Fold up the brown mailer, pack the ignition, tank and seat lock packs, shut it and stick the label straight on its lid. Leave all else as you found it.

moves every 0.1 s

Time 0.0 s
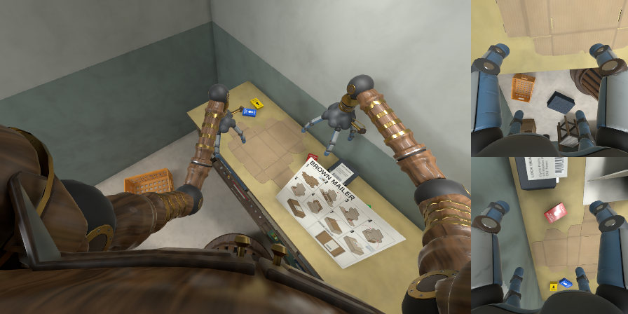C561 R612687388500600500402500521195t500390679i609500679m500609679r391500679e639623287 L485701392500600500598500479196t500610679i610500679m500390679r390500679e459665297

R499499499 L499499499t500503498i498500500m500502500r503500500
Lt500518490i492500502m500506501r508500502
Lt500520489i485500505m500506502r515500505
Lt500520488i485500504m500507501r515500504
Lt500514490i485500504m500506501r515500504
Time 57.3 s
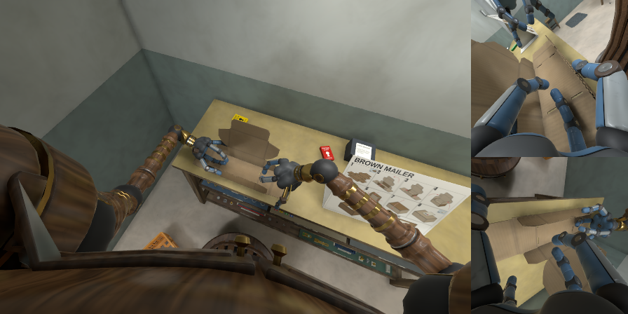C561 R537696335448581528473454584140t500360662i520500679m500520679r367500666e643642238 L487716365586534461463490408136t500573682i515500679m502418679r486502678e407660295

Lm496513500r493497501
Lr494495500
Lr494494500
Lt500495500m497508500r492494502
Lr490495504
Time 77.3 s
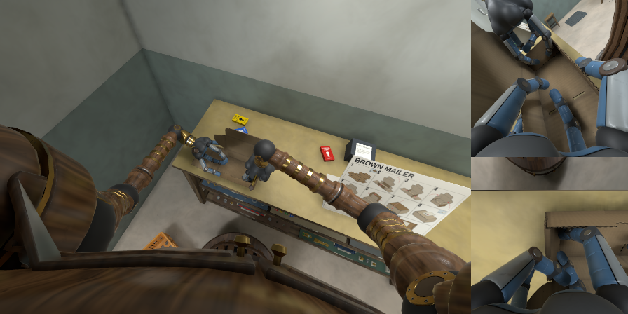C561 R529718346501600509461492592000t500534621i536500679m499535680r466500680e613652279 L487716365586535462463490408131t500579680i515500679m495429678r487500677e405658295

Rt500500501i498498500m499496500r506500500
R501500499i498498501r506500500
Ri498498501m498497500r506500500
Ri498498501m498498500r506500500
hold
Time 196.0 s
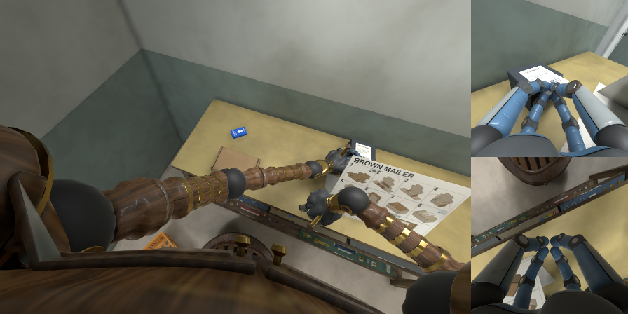C561 R583708302490598514502486599012t500485679i516500679m500516679r484500679e654623212 L651703364592521533535419453000t500508677i510498678m498490680r488499679e495649306

L489472500m502537471r534501474
L484469503
L482473506
L485488503499500499500
L493496503
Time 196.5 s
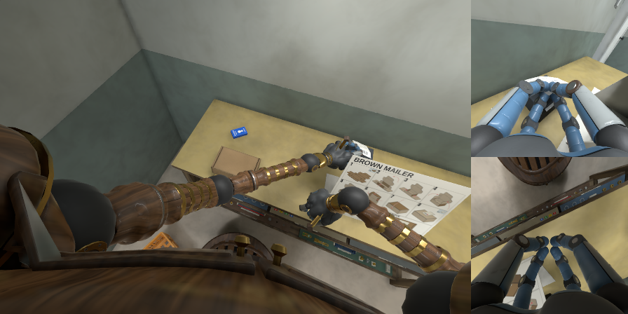C561 R583708302490598514502486599012t500485679i516500679m500516679r484500679e656624213 L645692367592519533534418453000t500508677i510499678m498490680r489500678e486656304

L498500501
hold
hold
Rt500503500i497500500m500497500r502500500 L486495501498501500500
Rt500502499i496500498m500496498r503500498 L473492506496501501500
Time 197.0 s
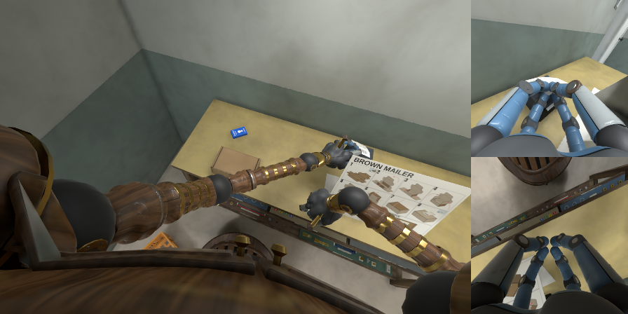C561 R583709302490598514502486599011t500485679i515500679m500515679r484500679e655623213 L642691368593519532533418454000t500508677i510499678m498490680r489500678e482656305

Rt500509495i487500493m500486492r513500493 L461489510494500503500
Rt500501500i499500500m500499500r501500500 L453486511492500503500e464514494
Rt500501500i498500499m500497499r501500500 L448486508491500503500e462514491
L447487503491501504500
Rt500501501i499500501m500499501r500500501 L447488498491501504500
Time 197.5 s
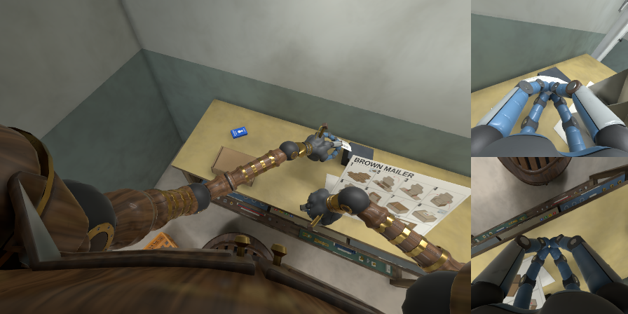C561 R583708302490598514502486599005t500487678i512500678m500512678r487500678e655623213 L618686372591530529539414467000t500508677i510499678m498490680r489500678e464665298

Rt500501500i499500500m500499500r501500500 L446489495491500504500
Rt500503498i496500498m500496498r503500498 L446490494491500503500
Rt500502499i498500499m500498499r501500499 L446490494491500503500
Rt500501500i499500500m500500501r501500500 L446491494492500503500
Rm500500501r501500501 L445492495492500503500
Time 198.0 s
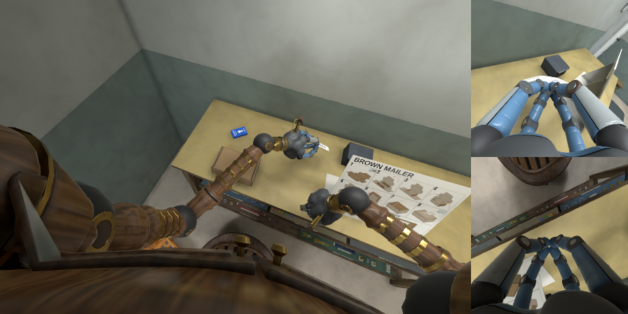C561 R584708302490598514502486599005t500488679i513500679m500512679r487500678e656623213 L589680369589539524544412481000t500508677i510499678m498490680r489500678e453672279

Ri499500500 L445494496492500503500
R498499501t500501500m500499499 L445495496493500503500
R493495509 L445496496493499502500
R487490519 L445497497493499502500
R481486530498500500500 L445498497493499502500
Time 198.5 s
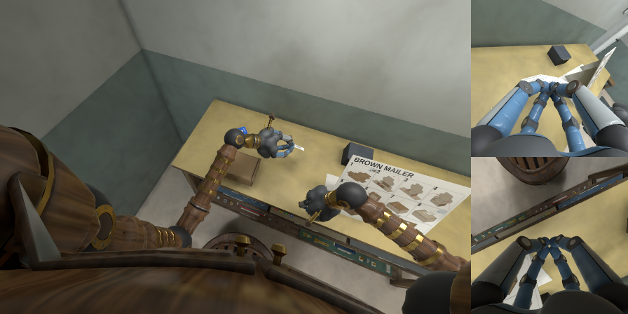C561 R581706307490598515502486599006t500487680i513500679m500513679r487500679e655626218 L559678367587545521547412493000t500508677i510499678m498490679r489500678e451674263

R476482538 L444499498494498502500
R474481542498500499500 L444499498494498501500m501536472r533499475
R472482542498500499500 L444499497494498501500
R470485541498500499500 L444499497494498501500
R468488540498500500500 L445499497494498501500e503500494
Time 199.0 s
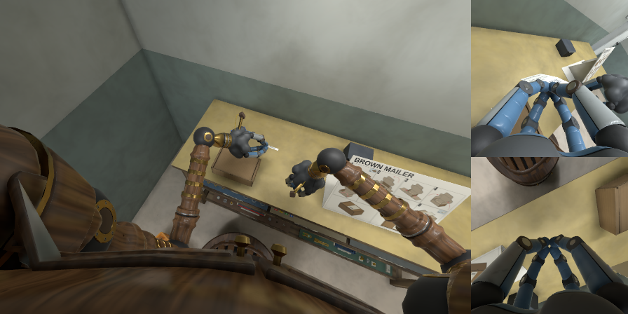C561 R569698326490599510502490600006t500487680i513500679m500513679r487500679e646636248 L533678365585548520548413504000t500508677i510498678m498490680r489500678e452674252

R466491539498500500500 L445499496494498501500
R465494538 L444500497494498502500
R463497537499500499500e472503553 L444501497494499502500
R462499537498500499500e471499552 L447504497495499501500
R461500536e469498549 L464512497496499500500
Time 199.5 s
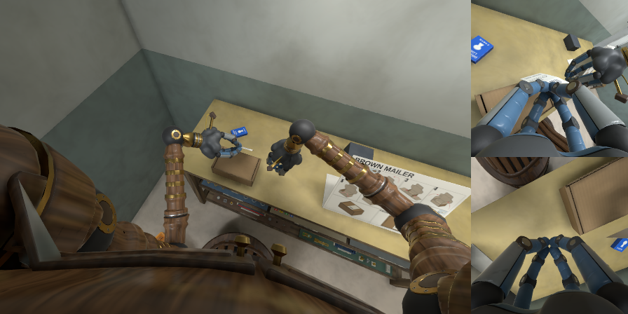C561 R548695349492600504501496600006t500487680i513500679m500513679r487500679e631639278 L501678363584552519549414515000t500508677i510498678m498490680r489500678e452674251

R463501534499500500500e470496544 L482518496
R471501527 L493514497499500501500
R480500519500500500500
R490499510
hold
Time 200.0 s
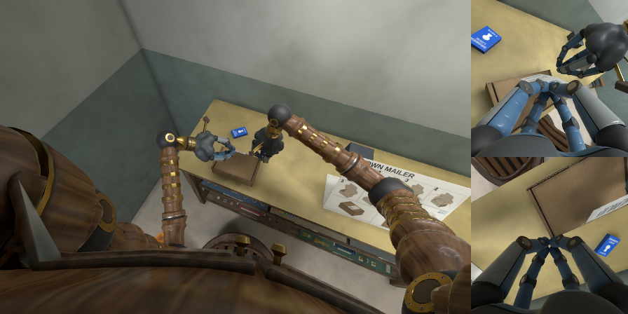C561 R534695362492600500501500600006t500487680i513500679m500513679r487500679e618637295 L497683362583552518549415517000t500508677i510498678m498490680r489500678e453674249

hold
hold
hold
R500500499
L501500500
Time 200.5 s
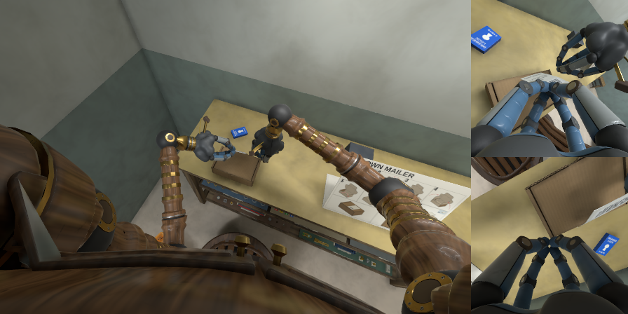C561 R534695362492600502501499600006t500487680i513500679m500513679r487500679e619637294 L497683362583552518550415517000t500508677i510498678m498490680r489500678e453674249

R500500499
hold
L500500499
hold
hold
L499503500500502501500
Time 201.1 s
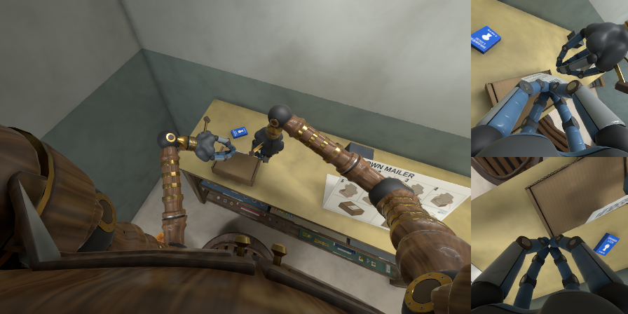C561 R534695362492600502501498600006t500487680i513500679m500513679r487500679e619637294 L497684362583552518550415517000t500508677i510498678m498490680r489500678e453674250

L499508500500503501500
R500500499 L499509501500503501500
L499508500501503502500
L498507496
L497507492
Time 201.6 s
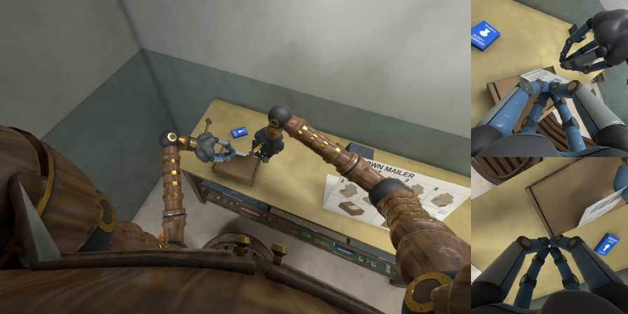C561 R534696362492600502501498600006t500487680i513500679m500513679r487500679e619638294 L496689362583554514553416514000t500508677i510499678m498490680r489500678e452674251

L496508489
L496510488
L495511489
R500499499 L496512490
L497512492
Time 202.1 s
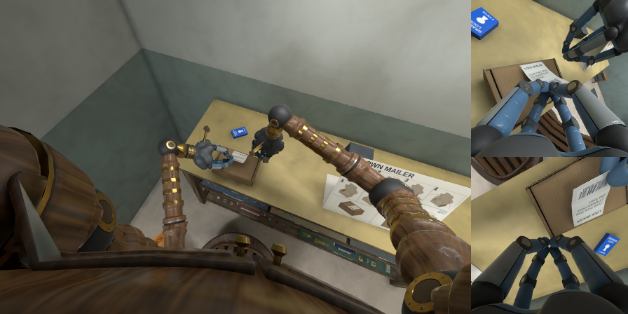C561 R534695362492600502501498600006t500487680i513500679m500513679r487500679e619638294 L494695356583554514553416514000t500508677i510499678m498490680r489500678e454673245

L498512493
L498511494
L498509496
L499506497
L499504498
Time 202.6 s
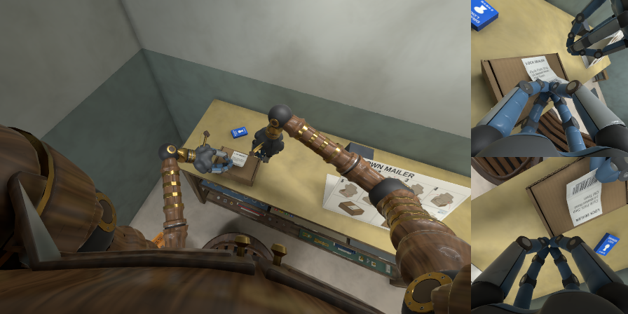C561 R534695362492600502501498600006t500487680i513500679m500513679r487500679e619637294 L494700354583554514553416514000t500508677i510499678m498490680r489500678e455673242

hold
hold
hold
R489501503
R476502507499499500500
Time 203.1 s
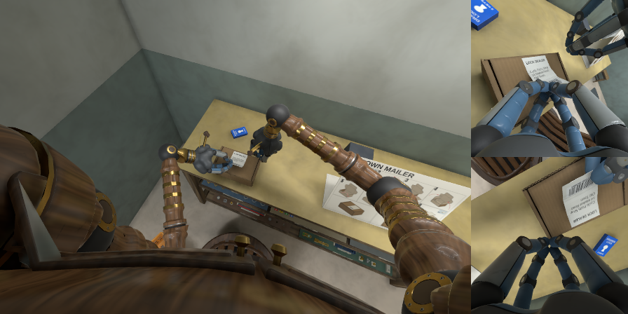C561 R531696363492600501501499600006t500487680i513500679m500513679r487500679e617638295 L493700354583555514553416514000t500508677i510499678m498490680r489500678e455673243

R463504511497498499500e471494528
R456506514497498499500e465491533
R459509512e467494526
R467513507500499500500
R478515502
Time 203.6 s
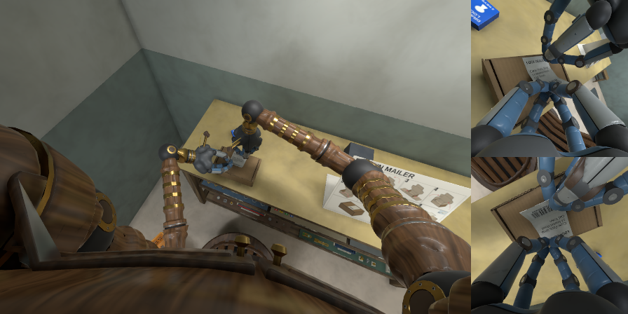C561 R511701369494600496498503600006t500487680i513500679m500513679r487500679e601635308 L494701354583554514553416514000t500508677i510499678m498490680r489500678e456673242

R487516499
R495515498
R499513498
R501511499
R500514498
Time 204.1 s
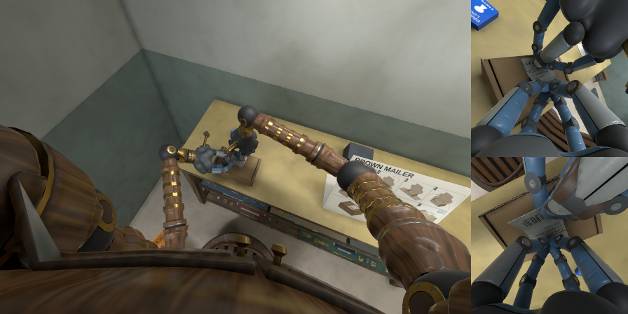C561 R509706369493600498498502600004t500487680i513500679m501511678r489499678e597637309 L493701355583554514553416514000t500508677i510499678m499490680r489500678e456673243

R500515498t500501499r500502501
L500500500
Rm498501501r499502501
Rt500502499
hold
Ri498501499r499503502
Rt500503499m498502502
Rm497502502r498503502
Rr498504502 Lt501483489i474501482m501528480r526500482
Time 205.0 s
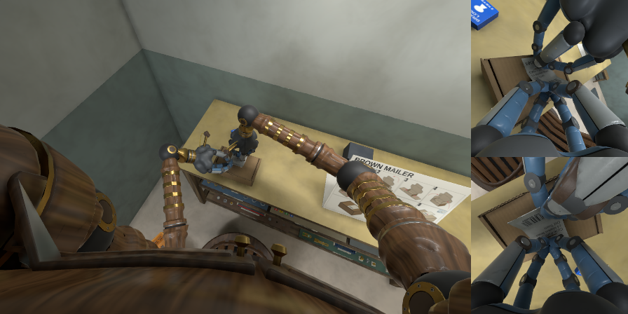C561 R509706370493600498498502600004t500487679i513499679m501511678r489499678e597637309 L494701355583555514553416514000t500508677i510499678m498490680r489500678e455673244

Rr497504502 Lt500494497i490500495m500510495r509500495
Ri499501500r497505503 Lt500501500i501500500m500499500r499500500
Lt500501500m500499500
Rm496503503r496505503 Lt500502499i501500499m501499499r499500499
Rr496506503 Lt500502499i501500499m500498499r499500499
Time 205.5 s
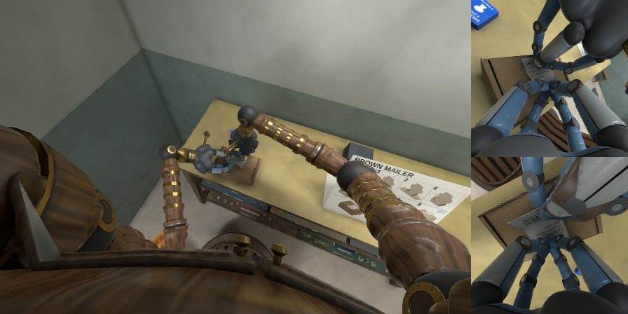C561 R509706370493600498498502600004t500487679i513499680m501511678r489499678e597637309 L494701355583554514553416514003t500510678i513498679m498488680r486499679e455673244

Rt500501499r495506503 Lt500505499i504500499m501494499r496500499
Rt500500499m495504502r495507503 Lt500505501i504501500m502493499r497500500
Lt500505501m502493499
Rr494508503 L498499500t500503501i502501501m503495499
Ri498501499m495505503 Lm503496500r499501501
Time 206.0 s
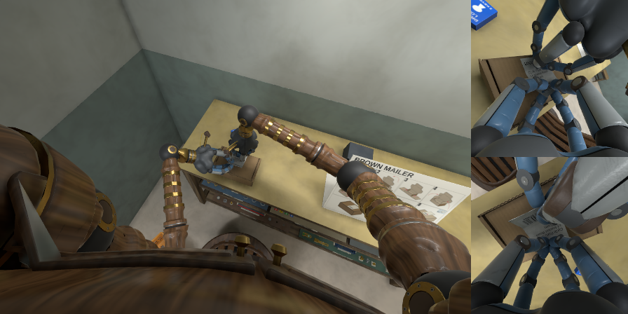C561 R509706370493600498498501600005t500486679i513499680m501511678r489499678e597637309 L494700355583554514553416514017t500517678i516499678m498481678r482499679e455673244

Rm494505503 Lm503498500
Rr493508504 Li501501500m503499500r500502500
Ri498501499r493509504 L496498499m503500500
Rm494506503 L494498497m503500501r501501500
L493498496m501501501r501499499
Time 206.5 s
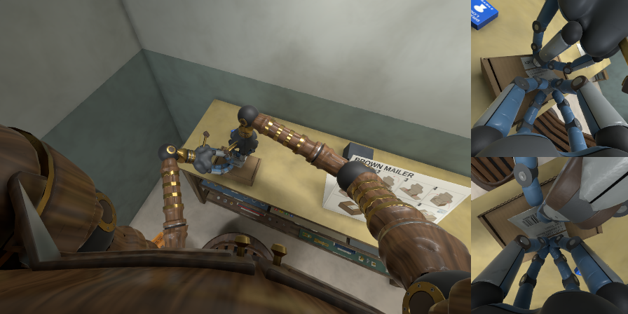C561 R509706370493600498498501600005t500486679i513499679m501511678r489499678e597637309 L493700354583554514553416514019t500517678i518500679m502480678r481501680e456673243

Ri499501500m494506504 L494498496m498502500
Rt500502499i495500498m498499500r500504500 L495498496
Rt500505497i491500495m499493497r505503497 L494498495m499502500
Rt500506497i490501494m499492496r507502496 L492497494
Rt500506497r507502496 L490496493m500501500
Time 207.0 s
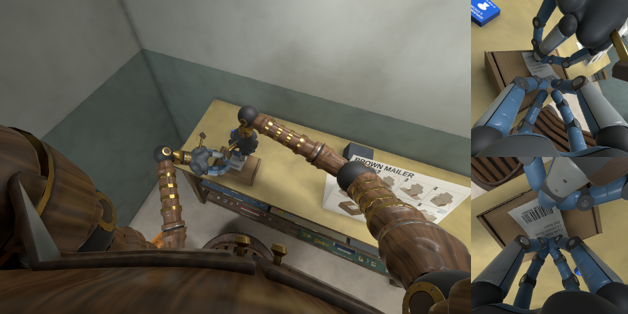C561 R509706370493600498498501600003t500487678i511499678m500509677r490499677e597637309 L489699352583554514553416514016t500518678i518500679m500482679r482500679e456673241

Rt500507496i488501493m500491495r510501495 L490496494
Rt500508496i487501493m500490494r511501494 L491497495
Rm500489494 L495498497
Rt500509495i486501492r512501493
R501514497499500500500m500488493
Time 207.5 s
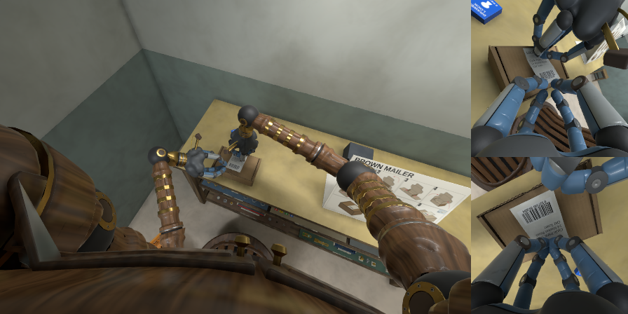C561 R509706370493600498498502600002t500488678i511499678m500509677r490499677e597637309 L486697350583554514553416514016t500518678i518500679m500482679r482500679e457672241

hold
Rr512501494
hold
R501510497t500507496i489501493m500490494r510501494 L495498500500498500500
R501504497t500498499i499501497m500501498r500501498 L486494501500494500500
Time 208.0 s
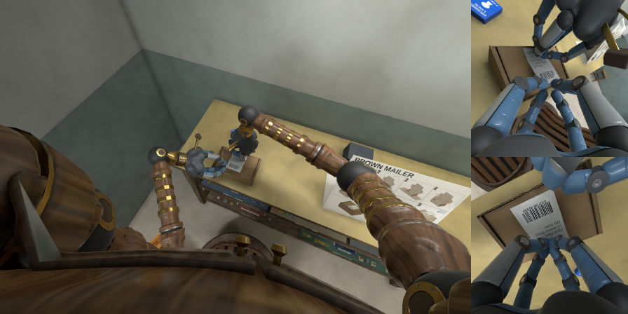C561 R509706370493600498498502600001t500488678i511499678m501509677r490499677e597637309 L485697350582554515553416515016t500518678i518500679m500482679r482500679e457672240

R501498497t500489501i511501500m499512501r488501501e501497502 L475489502500489500500
R500492497t500487501i514501501m499516502r484501502 L465485503500485500500
R499488497500502500500 L459484505500482500500
R497488495501506498500t500495501r493500502 L458485508500482500500e509499499
R494491490502511497500 L464489509500484500500
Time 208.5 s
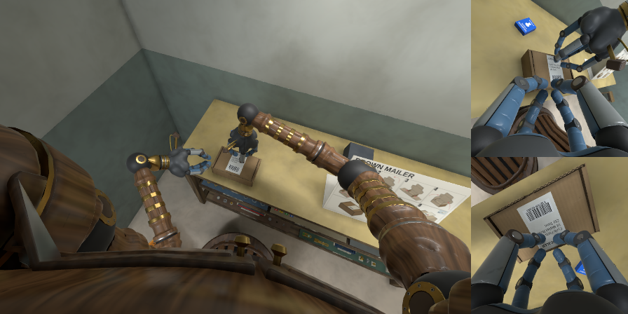C561 R508702368494600498502502600030t500475679i524500678m500525678r475500678e597636309 L465690353575555537546416529016t500518678i518500679m500482679r482500679e461671236

R491494485502514497500 L473492508500488500500
R489497480502516497500 L484495504500493500500
R486500475502517497500e490511492 L494498501
R488504477502515497500
R492510483501510497500 L501500499
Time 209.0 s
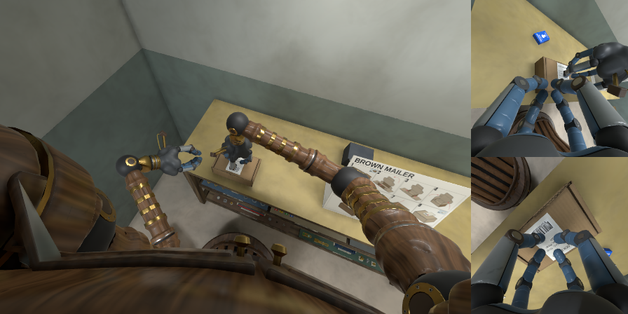C561 R502702358500600503531497595032t500474679i525500679m500526678r474500679e593642305 L457688355570554546542416535016t500518678i518500679m500482679r482500679e462671237

R495513490501506499500
R498513495
R501510499500500500500
R501508499
R501508499
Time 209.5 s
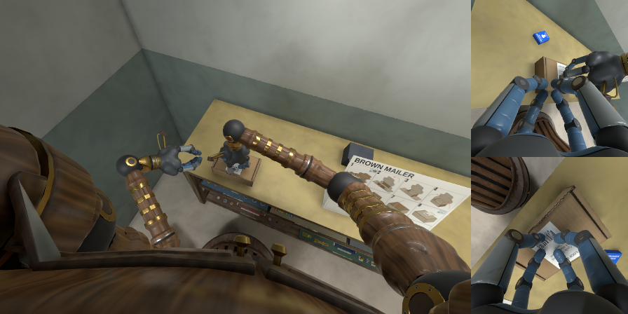C561 R501707356501600503536497593032t500475679i525500679m500526678r475500679e591645303 L457688356570554546542416535016t500518678i518500679m500482679r482500679e462671237

hold
Rm500500501
Ri501500501
Rr499499501
Ri501500501
hold
Rm501501501r499500501
Ri502500501
R500502499t500493501i508500501m501507501r492500501 Lt500507500i506500500m500494500r494500500
R500493499t500486501i516500501m501515501r485500501 Lt500512500i512500500m500488500r488500500
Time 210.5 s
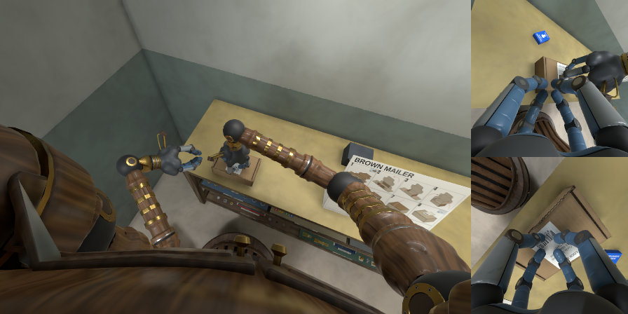C561 R501707356501600503536497593032t500474679i526500679m500526679r474500679e591645303 L457688356570555546542416535018t500519678i519500678m500481679r481500678e462671237

R502481498t500481500i520500500m501520500r480500500e504494505 Lt500516500i517500500m500483500r483500500
R505471497t500490500i511500500m500511500r490500500e508492506 Lt500516501i517500501m500483501r483500501
R516472493501498501500t500499500i502500500m499503500r497500500e517495498
R530480486502496502500t500503500m499498500r502500500e530501485
R542486482503496502500e542502476 Lm500497500
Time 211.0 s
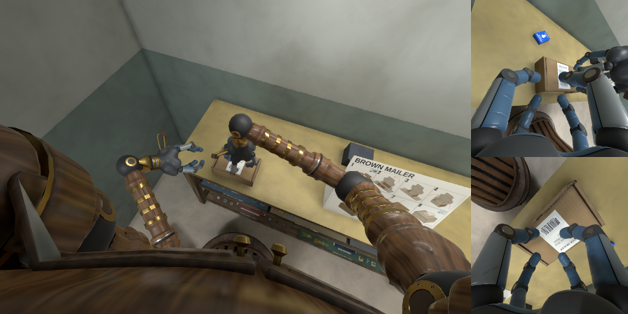C561 R508695353499600505533495594062t500459679i541500679m500541679r459500679e599643301 L457688355570554546542416535059t500539679i539500679m500461679r461500679e462671236

R547488480503495502500e552491479
R548489480503495502500e554486477
R549491480502495502500e550489469
R547491479502494502500e546492463
R547490479502494502500e544490460
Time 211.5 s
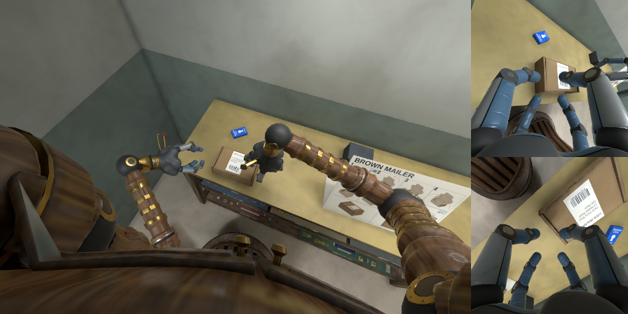C561 R533689343493599512524490596060t500460679i540500679m500540679r460500679e627639284 L457688356570554546542416535060t500540679i539500679m500460679r461500679e461671237

R541491481502495502500e538489464
R532493486501497501500
R520496492500498500500
R508498497500499500500
hold
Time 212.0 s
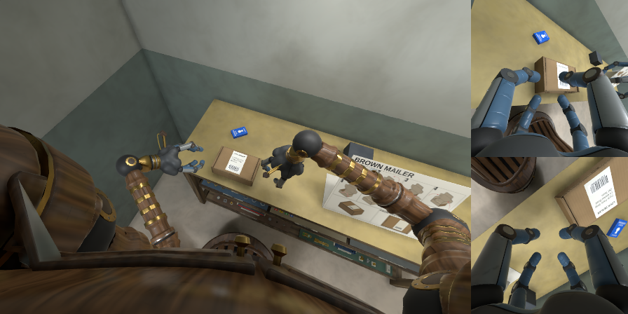C561 R547686338490598515519487597060t500460679i540500679m500540679r460500679e640635271 L457687356570555546542416535061t500540679i539500679m500460679r461500679e461671237

hold
hold
hold
hold
hold
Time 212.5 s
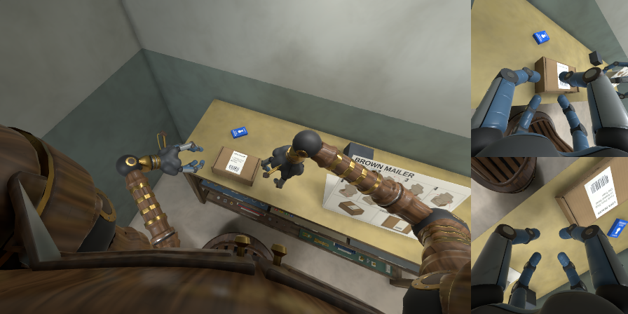C561 R547686337490598515519487597060t500460679i540500679m500540679r460500679e640635271 L457687356570555546542416535061t500540679i539500679m500460679r461500679e461671237

hold
hold
hold
hold
hold
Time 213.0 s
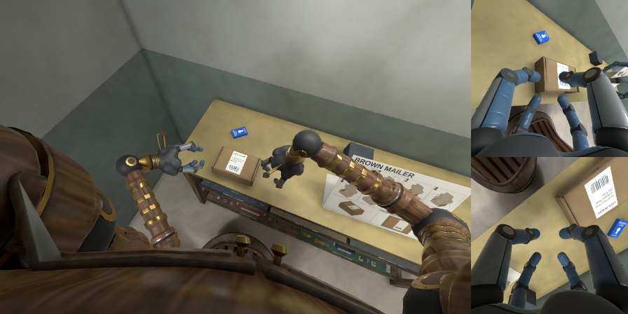C561 R547686337490598515519487597060t500460679i540500679m500540679r460500679e640635271 L457687356570555546542416535061t500540679i539500679m500460679r461500679e461671237

done
